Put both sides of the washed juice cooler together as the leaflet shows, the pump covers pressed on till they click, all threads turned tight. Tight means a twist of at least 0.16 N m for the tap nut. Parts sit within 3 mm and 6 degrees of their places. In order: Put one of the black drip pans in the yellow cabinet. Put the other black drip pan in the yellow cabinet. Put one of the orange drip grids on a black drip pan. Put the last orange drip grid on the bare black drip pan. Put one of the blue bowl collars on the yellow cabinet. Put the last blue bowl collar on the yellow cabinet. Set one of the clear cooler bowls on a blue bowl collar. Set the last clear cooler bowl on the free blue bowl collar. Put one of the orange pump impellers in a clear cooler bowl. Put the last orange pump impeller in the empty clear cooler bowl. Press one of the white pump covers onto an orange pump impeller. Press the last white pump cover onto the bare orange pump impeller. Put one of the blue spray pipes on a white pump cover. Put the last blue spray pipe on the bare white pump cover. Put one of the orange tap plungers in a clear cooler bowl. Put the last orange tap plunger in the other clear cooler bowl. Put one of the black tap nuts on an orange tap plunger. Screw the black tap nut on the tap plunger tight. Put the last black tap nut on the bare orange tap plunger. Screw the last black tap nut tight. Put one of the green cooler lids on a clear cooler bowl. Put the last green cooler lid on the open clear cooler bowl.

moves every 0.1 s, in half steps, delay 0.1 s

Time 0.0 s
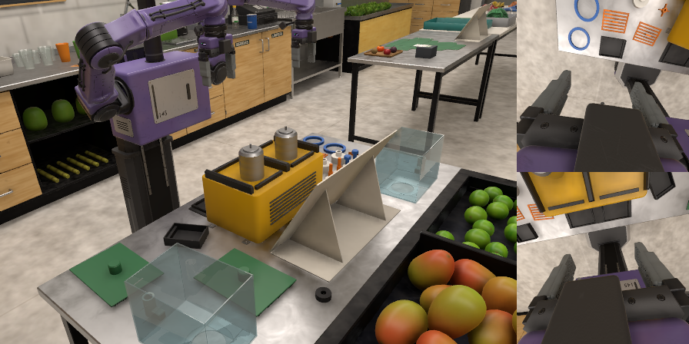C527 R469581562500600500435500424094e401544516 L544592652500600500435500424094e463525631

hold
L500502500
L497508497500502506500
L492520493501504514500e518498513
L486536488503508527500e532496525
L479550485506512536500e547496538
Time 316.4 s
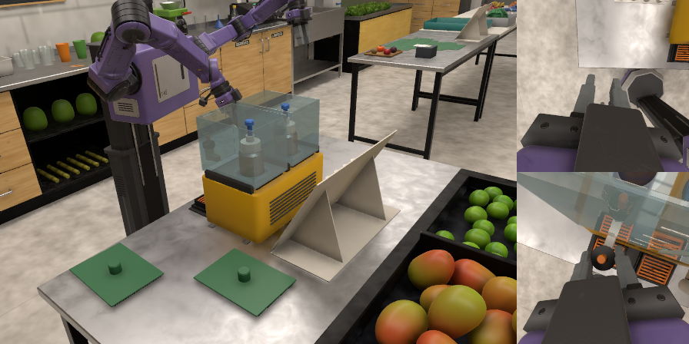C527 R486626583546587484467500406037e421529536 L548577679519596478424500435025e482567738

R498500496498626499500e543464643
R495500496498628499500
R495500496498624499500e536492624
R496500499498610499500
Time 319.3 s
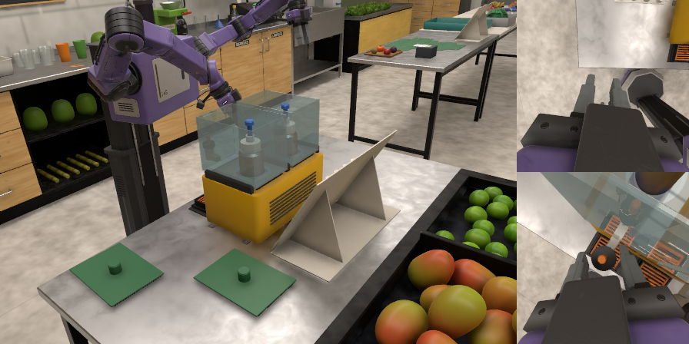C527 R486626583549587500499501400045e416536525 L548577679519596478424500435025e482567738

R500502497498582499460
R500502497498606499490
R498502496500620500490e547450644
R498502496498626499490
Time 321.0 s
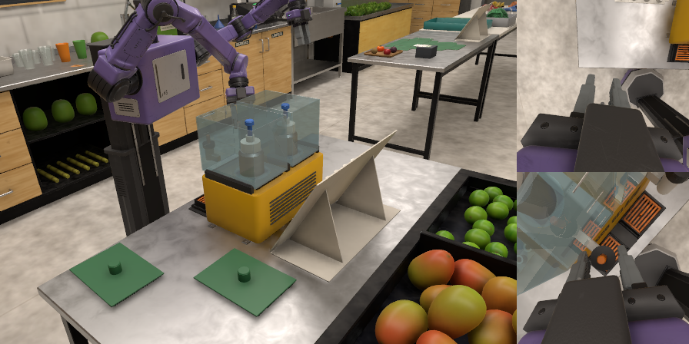C527 R485627582512587452403500477049e431526566 L548578679519596478424500435025e482567738

R503498500500394500500
R503500503500380500500e467506382
R502500504500374500500
R502500507500372500500e458540350
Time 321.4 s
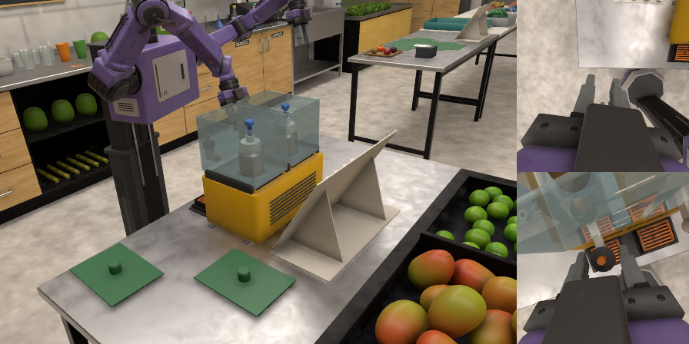C527 R486627582536587467433500426049e426526550 L548577679519596477424500435025e482567738

R500500506501376498500
R500500506501392498500
R500498503501412498500
R500498503498442499500e471540433
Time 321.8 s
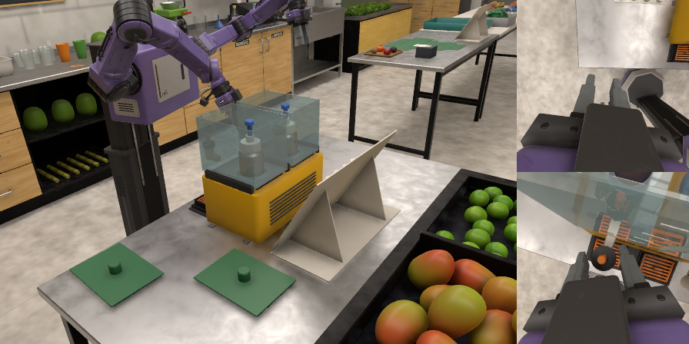C527 R486627583549587494487500401049e418533529 L548577679519596478424500435025e482567738

hold
hold
R500500500500496500500
hold
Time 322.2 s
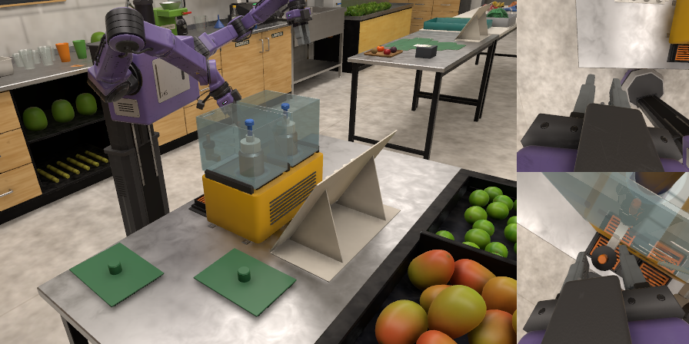C527 R486626584550587500501500400049e416537524 L548577679519596478424500435025e482567738

hold
hold
R501500498500526500460
R501502498500552500460
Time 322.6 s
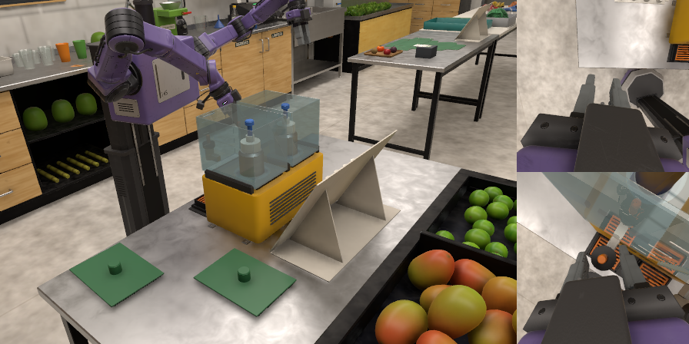C527 R486627583550587500499500400041e416536525 L548577679519596478424500435025e482567738

R500502497500584500460
R500502497500606500500e549444624
R498502496500620500500
R498502496500626500500e546464643
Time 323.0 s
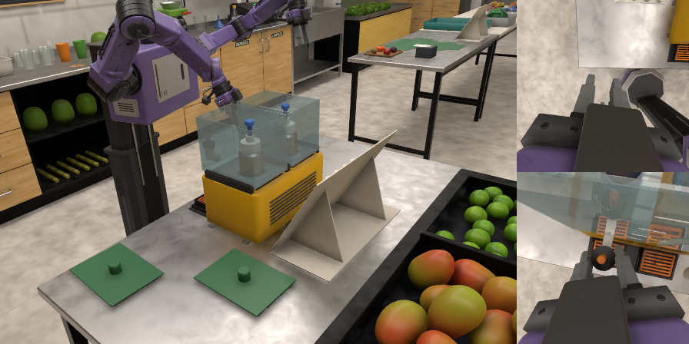C527 R486627583543587476451500413037e423528542 L548577679519596478424500435025e482567738

R497502495498626499500e541478636
R497502497498624499500
R497502497498610499500e530504600
R496502499498588499500
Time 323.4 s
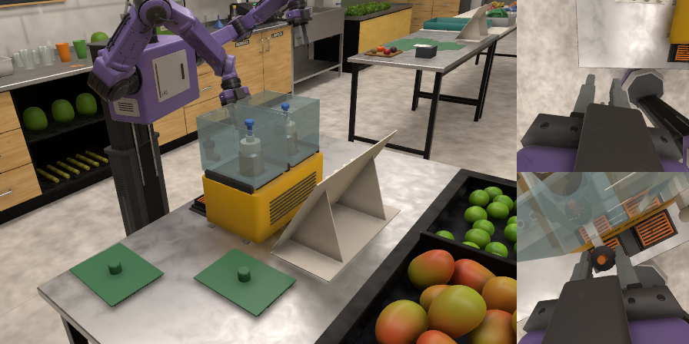C527 R486627583519587455408500462037e429525561 L548578679519596478424500435025e482567738

R497502500498558499500
R498500499500530500500
hold
hold
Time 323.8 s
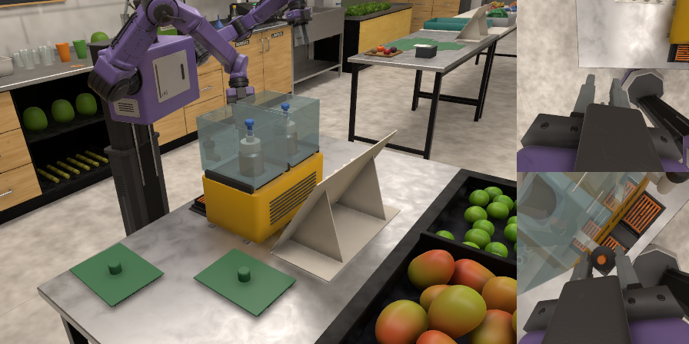C527 R485627582507587451401500486037e431526567 L548578679519596478424500435025e482567738

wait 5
R500502497
hold
hold
R500502497500476500512e496498480
R500500497500450500500
R503500497500416500500e481492431
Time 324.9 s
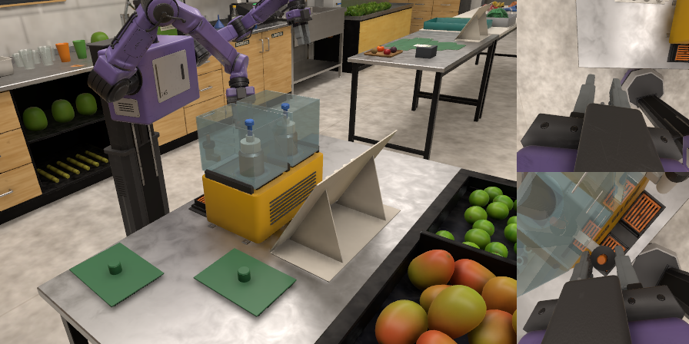C527 R485627582510587451402500481049e431526565 L548577679519596477424500435025e482567738

R503500500500394500500
R503500503500380500500e467508382
R500500506500376500500
R502500507500374500500e456540351
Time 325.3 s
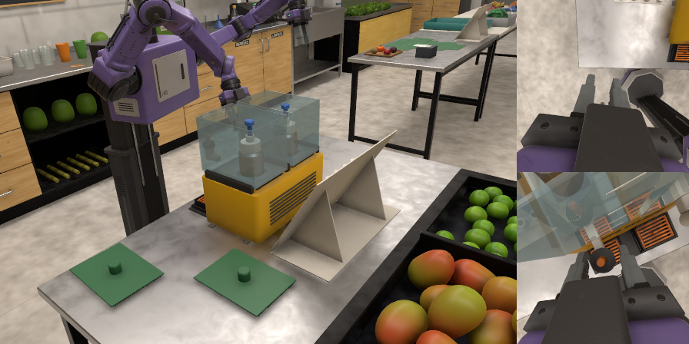C527 R486627582534587463427500432049e426526549 L548577679519596477424500435025e482567738

R500498506501376498500
R500500506501390498500
R500498503501410498500
R500500503498442499500e474540432
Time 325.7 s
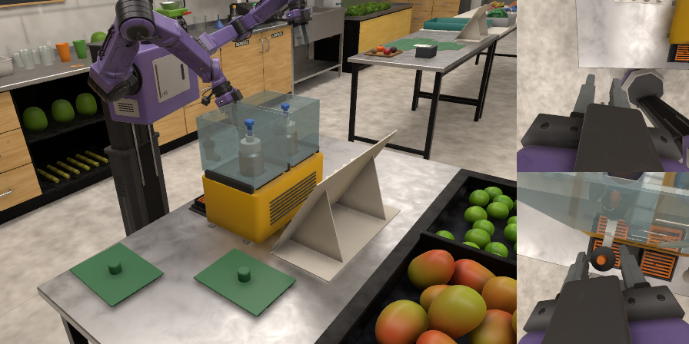C527 R486627583549587491482500402049e418534528 L548577679519596478424500435025e482567738

hold
R499500502500488500500
hold
hold
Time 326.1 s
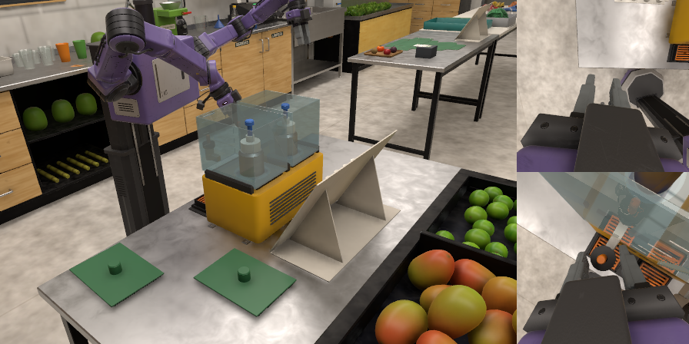C527 R486627583550587500501500400049e416537524 L548577679519596478424500435025e482567738

hold
R501500498500524500460
R501500498498550499460
R501500498497584500462
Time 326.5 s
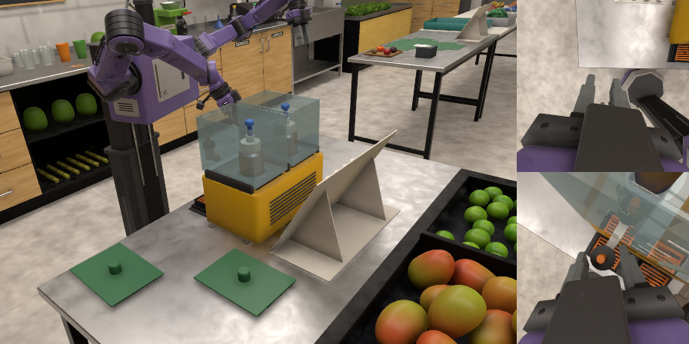C527 R486627583549587499496501400037e418535527 L548577679519596478424500435025e482567738

R501500496497606500500e549442630
R500500494498620499500
R500500494498626499500e545464644
R500500494498628499500
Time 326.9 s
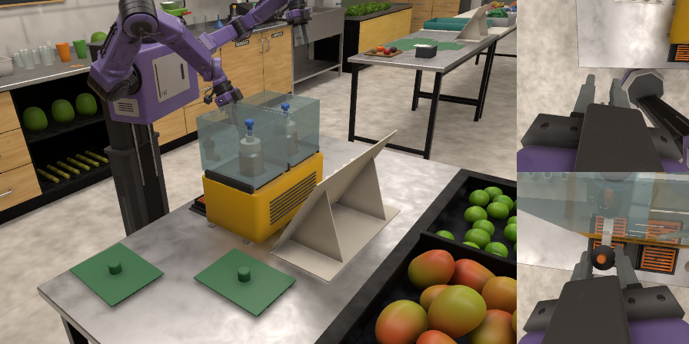C527 R486627583541587473444500417036e425527547 L548577679519596478424500435025e482567738

R498500496498624499500e538492625
R498500496498610499500
R497500497498588499500
R497500497498558499500e516508546
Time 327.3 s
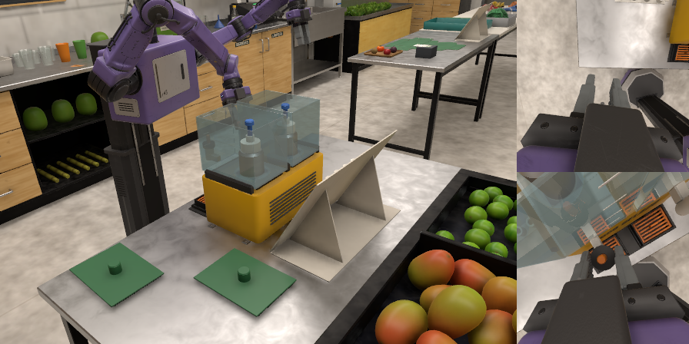C527 R486627583516587454405500468036e431526564 L548577679519596478424500435025e482567738

hold
R500500497
hold
hold
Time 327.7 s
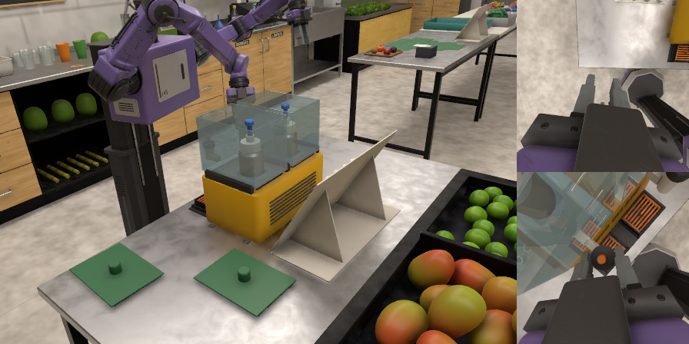C527 R485627583507587451401500486036e432526566 L548578679519596478424500435025e482567738

hold
R500500497500476500513
R503500497500448500500e486492464
R501500498500416500500e478492436
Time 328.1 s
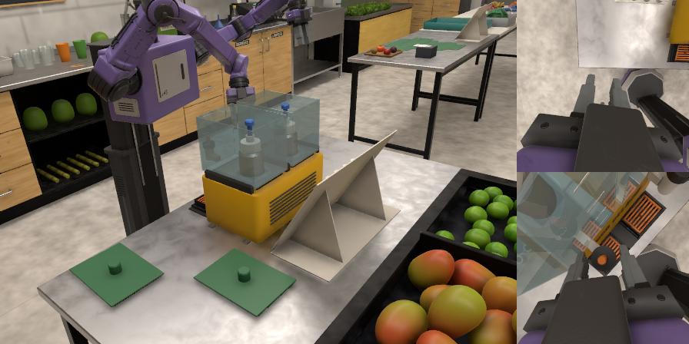C527 R486627582511587452403500477049e431526565 L548578679519596478424500435025e482567738

R502500501500394500500e473498408
R502500504500382500500
R503500505500376500500e463522365
R502500504501372498500
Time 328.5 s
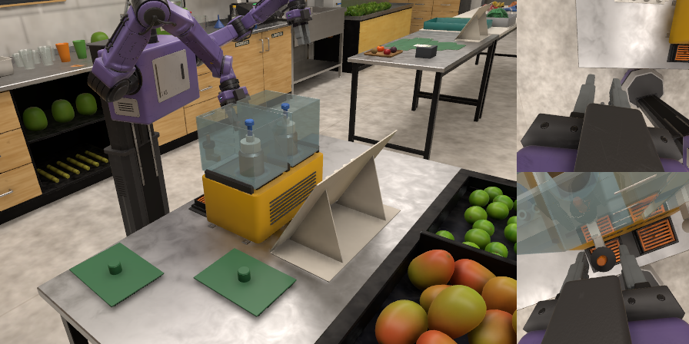C527 R486627582536587466432499426049e426526549 L548577679519596477424500435025e482567738

R500500506501374498500
R499498504501390498500e451558368
R499498504500412497500
R500498503500442497500
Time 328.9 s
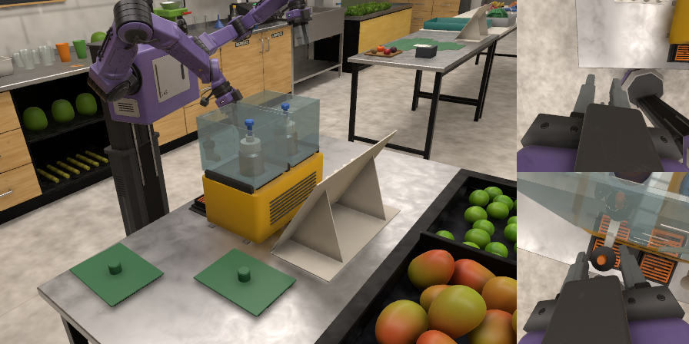C527 R486627583549587494487500401049e419534528 L548577679519596478424500435025e482567738

hold
hold
hold
hold
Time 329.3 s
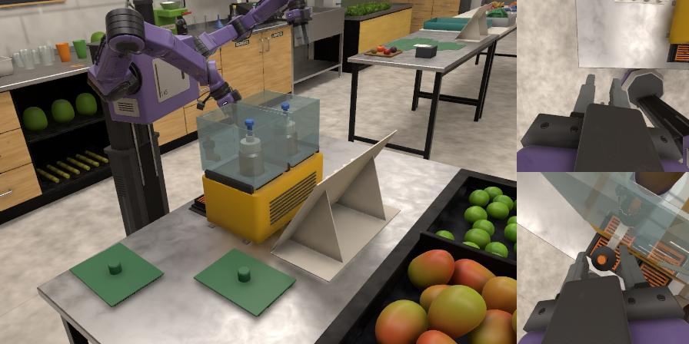C527 R486627583550587501501500400049e416537524 L548577679519596478424500435025e482567738

hold
R498502499499524502460
R500502497499552502460
R500502497499584502462e544452596
R498500496499606502500
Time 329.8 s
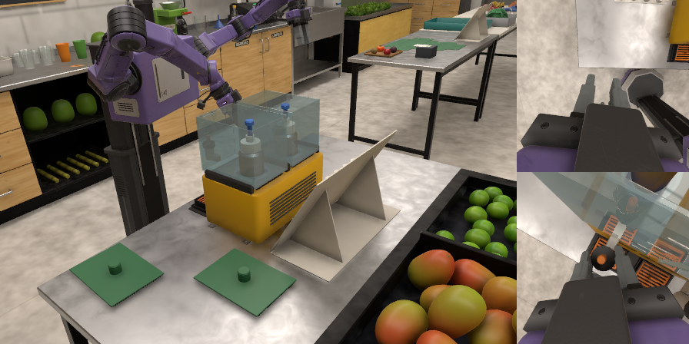C527 R486627583549587493486500401037e420533531 L548577679519596478424500435025e482567738

R498500496500618500500
R498502496498624499500e545462644
R497502495498628499500
R495502496497626500500e539494623
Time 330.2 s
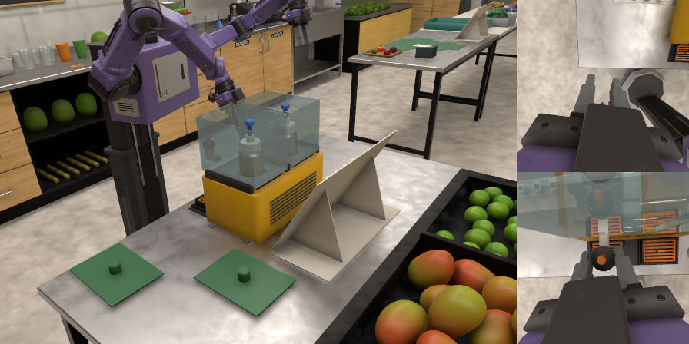C527 R486627583535587466431500428037e427526552 L548577679519596478424500435025e482567738

R497502497498610499500
R496502499498588499500
R497500500500556500500
R498500499500530500500
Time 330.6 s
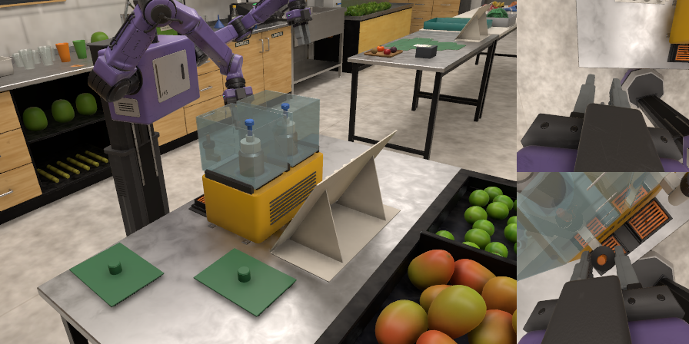C527 R485627582511587452403500478037e431526566 L548578679519596478424500435025e482567738

hold
hold
hold
hold
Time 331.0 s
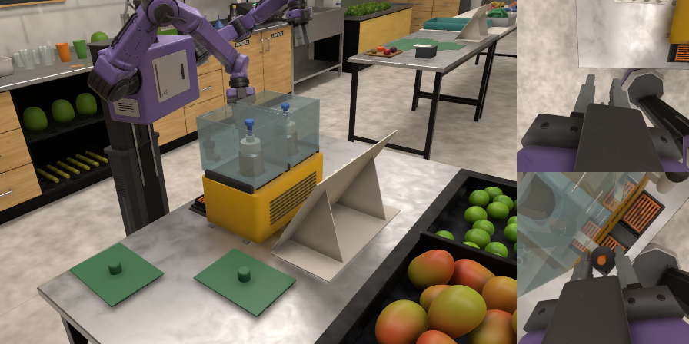C527 R485627582507587451401500486037e432526567 L548577679519596478424500435025e482567738

R500500500500476500512e497498479
R501500498500450500500
R503500500500416500500e481494431
R503500500500394500500
R503500503500380500500e467508385
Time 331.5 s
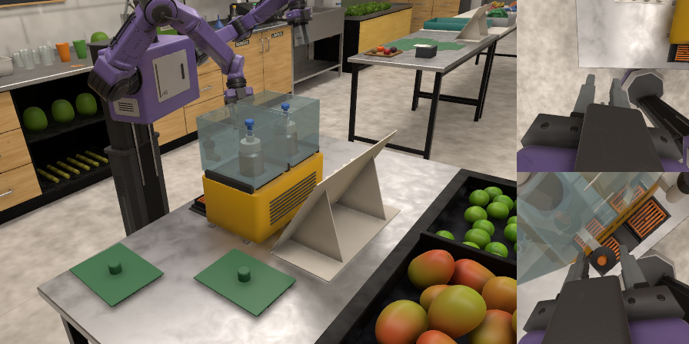C527 R486627582520587455409500459049e429525558 L548578679519596477424500435025e482567738

R502500504500376500500
R500500506500374500500e458540353
R500500506501376498500
R500500506501390498500
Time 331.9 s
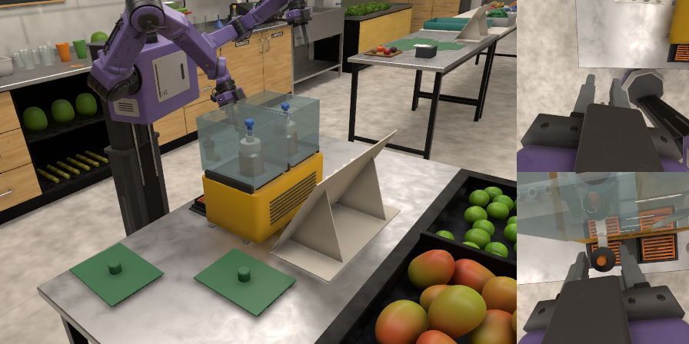C527 R486627583543587477453499412049e423530537 L548577679519596477424500435025e482567738

R500498503500410497500
R500498503498442499500e471540433
hold
R500500503500488500500
